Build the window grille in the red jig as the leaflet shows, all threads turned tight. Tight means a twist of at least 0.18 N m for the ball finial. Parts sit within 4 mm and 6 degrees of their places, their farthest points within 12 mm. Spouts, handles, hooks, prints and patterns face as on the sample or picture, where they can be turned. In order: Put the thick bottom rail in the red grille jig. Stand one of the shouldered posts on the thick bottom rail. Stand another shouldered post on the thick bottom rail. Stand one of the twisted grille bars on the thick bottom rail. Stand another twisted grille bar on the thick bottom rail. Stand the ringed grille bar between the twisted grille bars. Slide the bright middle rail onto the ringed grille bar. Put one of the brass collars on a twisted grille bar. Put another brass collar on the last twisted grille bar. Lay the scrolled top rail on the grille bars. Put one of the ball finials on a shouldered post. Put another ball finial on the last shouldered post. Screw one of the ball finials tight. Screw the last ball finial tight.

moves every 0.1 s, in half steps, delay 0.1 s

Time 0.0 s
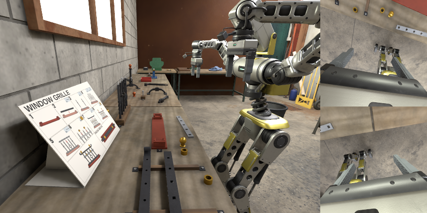C518 R567543575500600500489500599110e622486621 L572524413500600500488500599110e639477387

hold
B504500504
B515500513
B530501525
R494502498 B544501536
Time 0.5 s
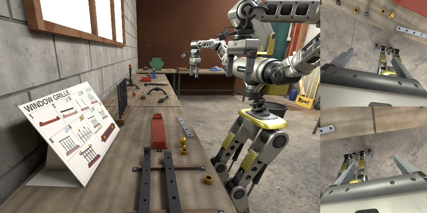C518 R559543571500600500485500599110e612486619 L570523410500600500485500599110e637477386

B554502544
L499502497 B560502548
R498500499 B561503550
L501500498 B557503548
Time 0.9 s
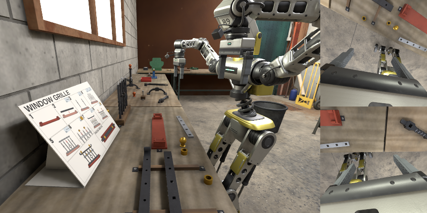C518 R530543557500600500473500596110e583486612 L560524397500600500473500596110e631477382

B549502542
B538501532
B525501521
hold
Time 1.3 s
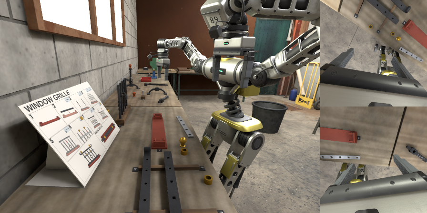C518 R503543538500600500462500592110e544486597 L553524384500600500461500592110e625478377

L502500501
R505498504 L502498504
hold
hold
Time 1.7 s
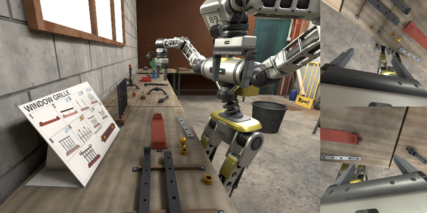C518 R504543538500600500462500592110e545486598 L553523384500600500461500592110e625477377

hold
hold
E498501
E482505
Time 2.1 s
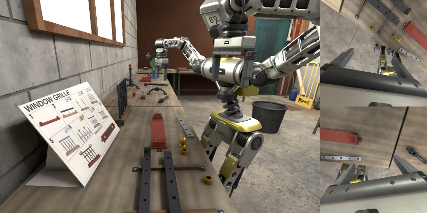C518 R504543538500600500462500592110e545486598 L553524384500600500461500592110e624477377

E457512
E436518
E432520
E450514
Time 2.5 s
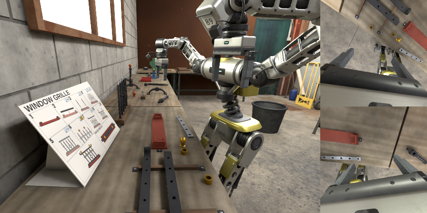C518 R503543538500600500462500592110e545486597 L553524384500600500461500592110e624477377

hold
hold
hold
hold
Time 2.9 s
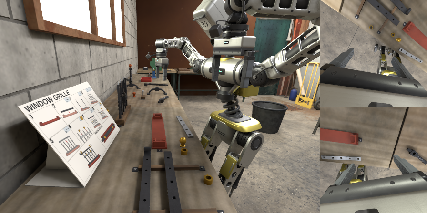C518 R503543538500600500462500592110e545486597 L553524384500600500461500592110e624477377

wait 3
L499500497
L496500492499500504500
L492500485495500509500
L486500477491498514500e514502502
L481500469490498518500e517500506
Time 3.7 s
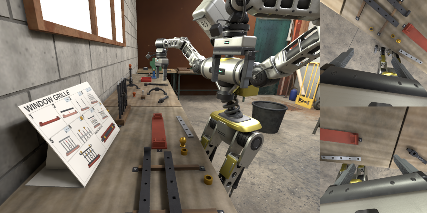C518 R503543538500600500462500592110e545486597 L552524382496600498461500592110e626478377

L477496461486500523500e520504502
L472494449483500528500e525510500
L471490440479500531500e527512500
L468484435476502534500e531514502
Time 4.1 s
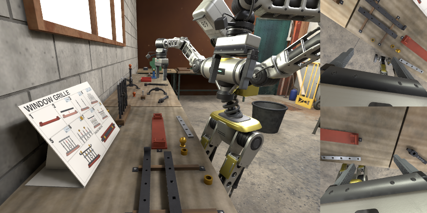C518 R503543538500600500462500592110e545486597 L547523374481597489460503592110e629479377

L468478431473504538500e534518500
L469470427471506539500e535522501
L469462425466510540500e536526499
L469454427461512542500e536528499
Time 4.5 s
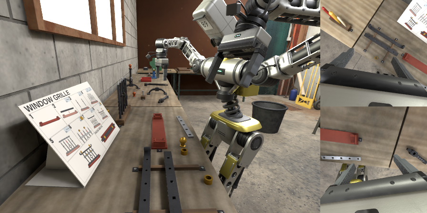C518 R503543538500600500462500592110e545486597 L541518359456585472461510592110e636483377

L469448433457516543500e534532498
L472442443453520542500e532536498
L475436454451522541500e531540495
L476432469447526540500e529542495
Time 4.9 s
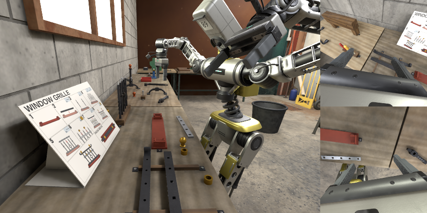C518 R503543538500600500462500592110e545486597 L534506343426551456468530590110e645492376

L476430488443530539500e523546493
L479430506438532537500
L482430517431534537500
L482432524424534534500
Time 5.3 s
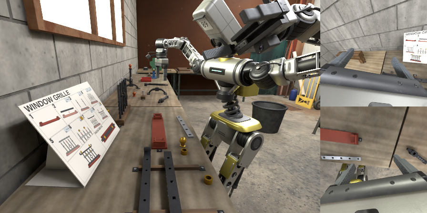C518 R503543538500600500462500592110e545486597 L529493341410515460474555580110e649499375

L481438525414532533500
L479450533406528531500
L474464548400524529500
L468482567397524526500
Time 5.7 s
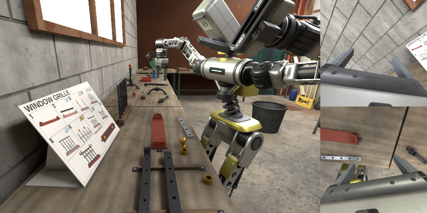C518 R503543538500600500462500592110e545486597 L526480347404475487472587541110e646513370

L462502586393524525500
L457524600392526522500
Re498500499 L459544609392530522500e428516477
L462564612391534520500e425502480
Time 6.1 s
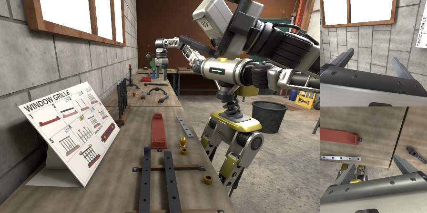C518 R503543538500600500462500592110e545486597 L518480364412464530457587476110e633522363

Re498498499 L466580617383538519500e423488484
Re501500498 L472598600388540514500e426480489
L482602574396540511500e434472496
L492604550398542505500e433460499
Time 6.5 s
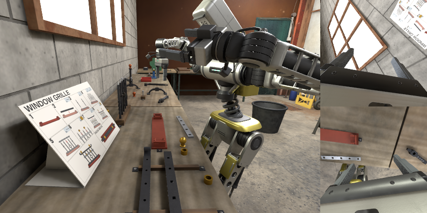C518 R503543538500600500462500592110e545486597 L510499389431502573432534435110e614519360

L500600525401542500500e440454504
L508592501406542497500e445452508
L516580478414540493500e455452511
L522564459420536487500e464450514
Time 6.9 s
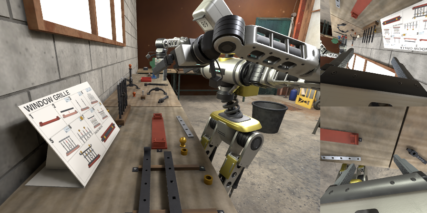C518 R503543538500600500462500592110e545486597 L510520393455555570413491451110e603509361

L526546445426532482500e467448517
L528528438433528480500e471450518
L532510435439524480500e477454518
L532498435448520479500e486460518
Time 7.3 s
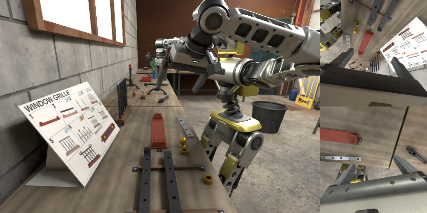C518 R503543538500600500462500592110e545486597 L515528382475586544404484477110e598501364

L532490439454514479500e486462518
L530484447462510481500e491466516
L527480456469508484500e493472515
L521482467477506486500
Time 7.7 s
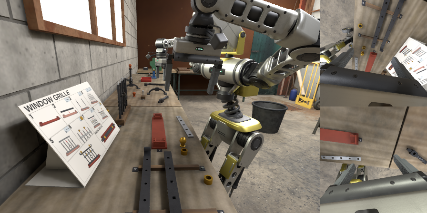C518 R503543538500600500462500592110e545486597 L522526369492599514400493493110e595493368

L516486476482502490500
L509490486489502494500
L504494493
hold
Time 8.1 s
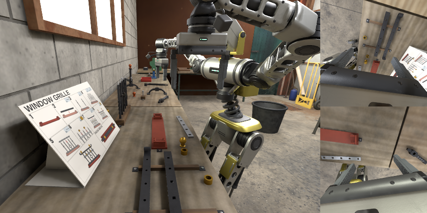C518 R503543538500600500462500592110e545486597 L526523364500600501400500496110e594490369

L500500500
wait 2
L498508499
L496520501
L492540499
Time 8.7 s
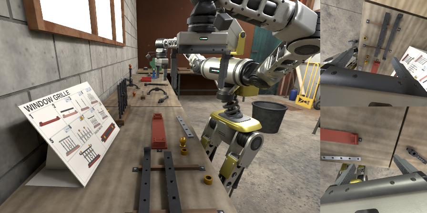C518 R503543538500600500462500592110e545486597 L525524363500600500400500497110e594490369

L485560500
L480578498
L477590499498500499486e490524493
L477596499e487522494
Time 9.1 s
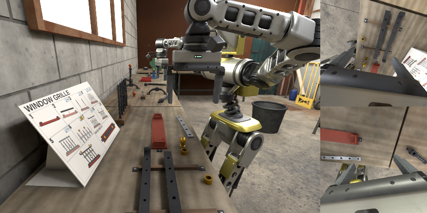C518 R503543538500600500462500592110e545486597 L523535363500600500400500497110e593494368

L477596501500500500466
L477596499
L477596499500500500482
L477594499
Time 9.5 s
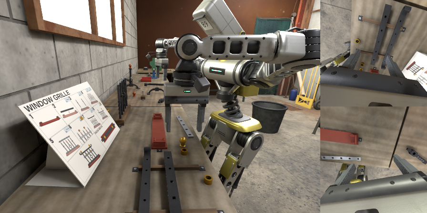C518 R503543538500600500462500592110e545486597 L517558363501600500400501497061e588502366

L477594499
L477590499499498502500
L479580500
L485558500e477518505
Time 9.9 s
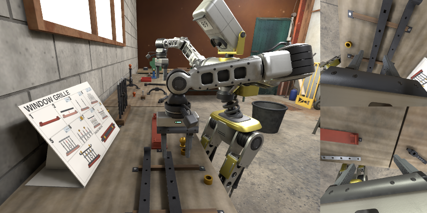C518 R503543538500600500462500592110e545486597 L512578363500600500400500496057e582509366

L492538499
L496518499
hold
L500500500
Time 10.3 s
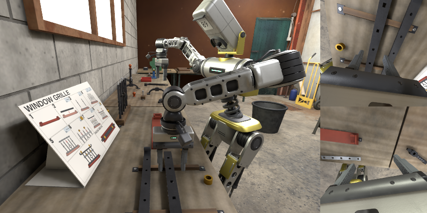C518 R503543538500600500462500592110e545486597 L511585363500600499400500496057e580511367

hold
hold
L500508500
L501518498
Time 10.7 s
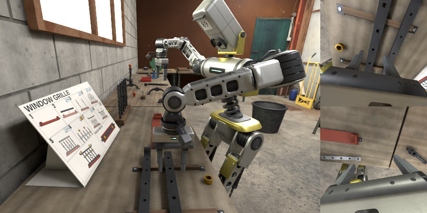C518 R503543538500600500462500592110e545486597 L511585363500600499400500496057e580511367

L501534498
L503546499
L502550501
L502546501
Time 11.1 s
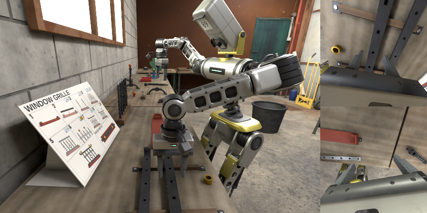C518 R503543538500600500462500592110e545486597 L511592363500600499400500496057e579514367

L500536500
L500522500
L500510500
hold
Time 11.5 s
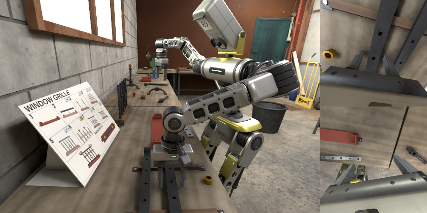C518 R503543538500600500462500592110e545486597 L511600363500600499400500496057e578518367

hold
L500500500500500500460
L500500500500500500460
L500500500500500500460
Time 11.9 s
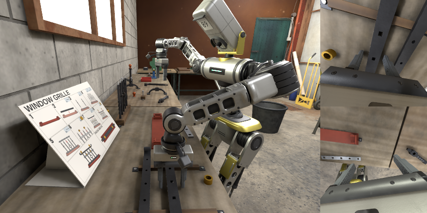C518 R503543538500600500462500592110e545486597 L511600363500600499400500496043e578518367

L500500500500500500471
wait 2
L500488500
L499476502
L496458511
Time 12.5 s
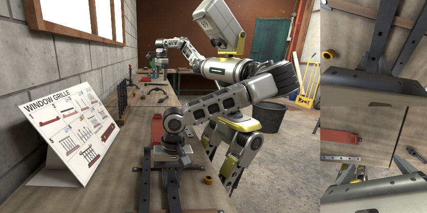C518 R503543538500600500462500592110e545486597 L512600363500600499400500496030e578518367

L491446527
L487444553
L483454579e484470512
L483466598e474474517
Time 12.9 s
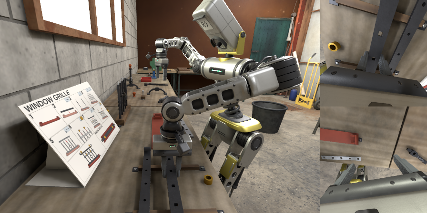C518 R503543538500600500462500592110e545486597 L510591370500600499400500495030e577512368

L484476602e468476521
L483480604e465484523
L485484605e462486526
L487486607e459486531
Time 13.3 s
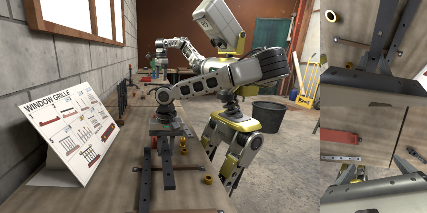C518 R503543538500600500462500592110e545486597 L506587392500600499400500495030e570508373

L487488605e452488537
L487488605e454490540
L489492606e452490545
L491492606e452488550
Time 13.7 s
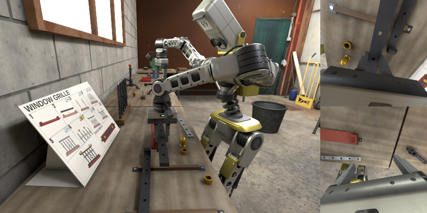C518 R503543538500600500462500592110e545486597 L503586415500600499400500495030e560506382

L491492606e451494554
L491494606e452498558
L491496606e455500561
L494496605e458498566
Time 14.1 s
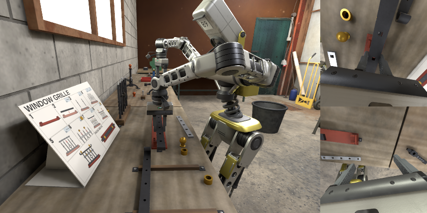C518 R503543538500600500462500592110e545486597 L501586437500600499400500495030e549506394

L494496603e461500569
L496496597e465502569
L497496587e472506562
L499494563e481504544
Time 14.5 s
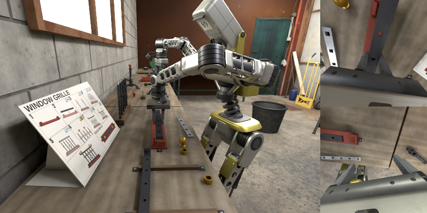C518 R503543538500600500462500592110e545486597 L500587459500600499400500495030e542507409

L498494537e489504528
L499494516e496498513
Le499498504
hold
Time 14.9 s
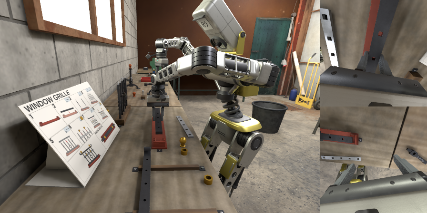C518 R503543538500600500462500592110e545486597 L499587466500600499400500496030e540507413

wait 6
L502492501
hold
hold
hold
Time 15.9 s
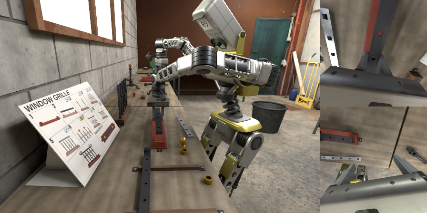C518 R503543538500600500462500592110e545486597 L500587466500600499400500496030e540507412

L501502498
L503512499
L503520497
L503522499
L502520501
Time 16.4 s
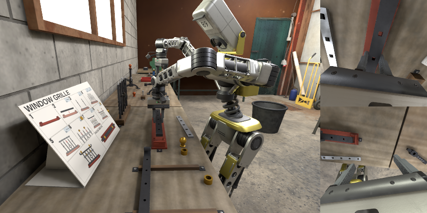C518 R503543538500600500462500592110e545486597 L500591466500600499400500496030e540509412

L502520501
L500516500
L500512500
hold
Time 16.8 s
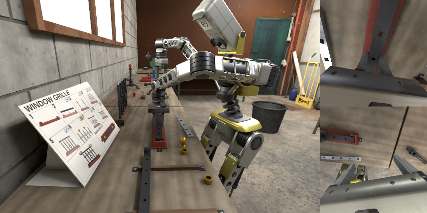C518 R503543538500600500462500592110e545486597 L500597466500600499400500496030e539513413

L502498501
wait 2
L502496501
L502500501500500500516
hold
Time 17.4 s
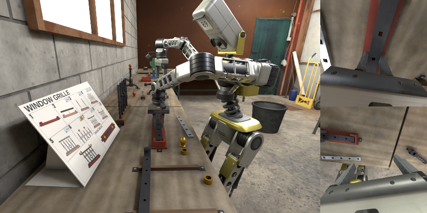C518 R503543538500600500462500592110e545486597 L500597466500600499400500496031e539513413

hold
hold
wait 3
R497498501500502500500
R496498505497504501500
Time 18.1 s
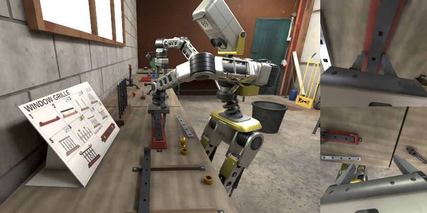C518 R503543538500600500462500592110e545486597 L500597466500600499400500496046e539513413

R493498508496506501500
R491496510493508502500 L500500500
R488496511493510502500
R487496515491512501500
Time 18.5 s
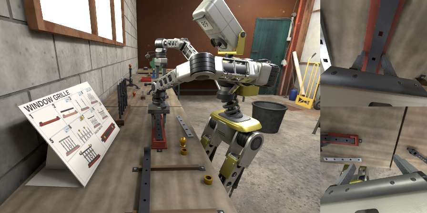C518 R502543540499600497466503594110e546488599 L500597466500600499400500496046e539513413

R484496516489514501500e507536519
R482498515489514503500e504542520
R481500515487516502500e501544517
R479500514485516500500e499546516
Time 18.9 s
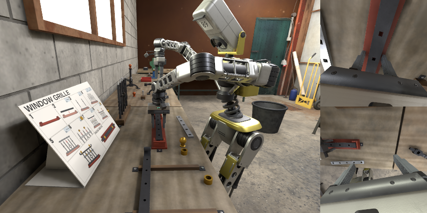C518 R498542543497599488476511597110e547498604 L500597466500600499400500496046e539513413

R477504512485514500500e495552515
R477506507485512500500e488554511
R476506503486512498500e483552507
R473506498487510496500e476552503
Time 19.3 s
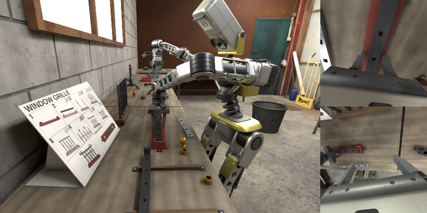C518 R494543545496598479485521597110e546506606 L500597466500600499400500496046e539513413

R473508491489508496500e469554498
R471508484490506497500e465546493
R471504480490504497500e459538489
R470502476493504496500e456536481
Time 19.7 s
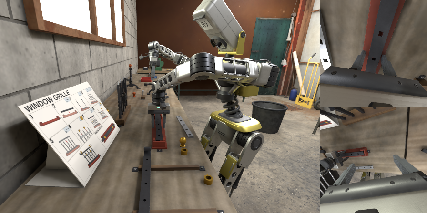C518 R487544543497595469492530595110e538519605 L500597466500600499400500496046e539513413

R470498469e449528475 Le502500501
R469494465500500500500e448516473 Le502500501
R470490463504498501500e447506470
R471484466506498502500e450496467 Le502498501
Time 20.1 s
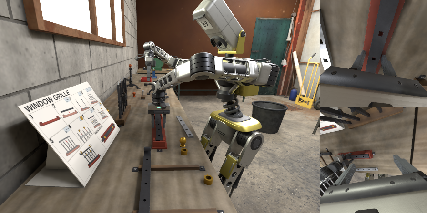C518 R481544536499595468494532594110e526523599 L500597466500600499400500496046e539513413

R471482466508498502500e453488464
R473476466511498506500e457480463
R476474469513500506500e461474464
R477470474515500507500e467466466
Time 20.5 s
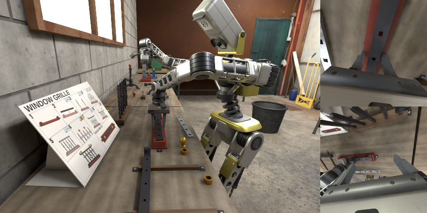C518 R476540530497596473492527596110e519520593 L500597466500600499400500496046e539512413

R478468478515502507500e472462468
R481466481514502509500e475462467
R484466484515504511500e480466470
R485466489513504511500e487462475
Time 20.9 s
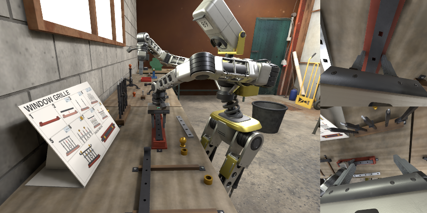C518 R471533524491598485492514599110e511511585 L500597466500600499400500496046e539513413

R486468491513504511500e492462479
R489472494512504508500e495466482
R491474495510504507500e497470484
R492478498508504507500e499476489
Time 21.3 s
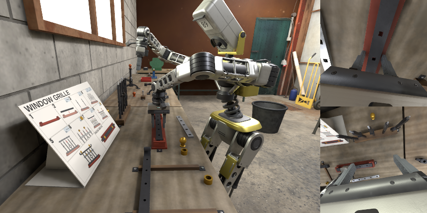C518 R468527523484599494494505600110e510505581 L500597466500600499400500496046e539513413

R496484501506504506500
R497490501
R498494499
hold
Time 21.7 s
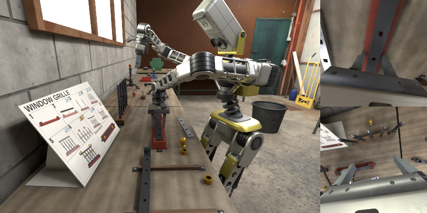C518 R467523523480598499497500600110e510501579 L500597466500600499400500496046e539513413

hold
hold
hold
R496508501 L500488500
R490518499502500501500 L501474498
